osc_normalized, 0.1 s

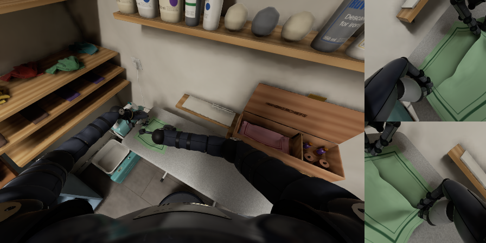R 493 94 922, 0 0 -100, 98 -22 0, 0, tips 15 36 125, 25 49 125, 6 50 126, -10 43 56, -22 42 51. L 586 248 921, 0 0 -100, -66 75 0, 0, tips 15 -41 124, 24 -49 125, 7 -48 125, -10 -43 58, -22 -41 52. Base. Head 0 54. Camera 123 0 1603, 58 0 -81, 0 -100 0

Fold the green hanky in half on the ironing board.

[0.000, 0.000, 0.000, 0.000, 0.000, 0.000, 0.99, 0.000, 0.000, 0.000, 0.000, 0.000, 0.000, 0.000, 0.000, 0.000, 0.000, 0.000, 0.000, 0.000, 0.000, 0.000, 0.000, 0.000, 0.000, 0.000, 0.000, 0.000, 1.00, 0.000, 0.000, 0.000, 0.000, 0.000, 0.000, 0.000, 0.000, 0.000, 0.000, 0.000, 0.000, 0.000, 0.000, 0.000, 0.000, 0.000, 0.000, 0.000, 0.000]
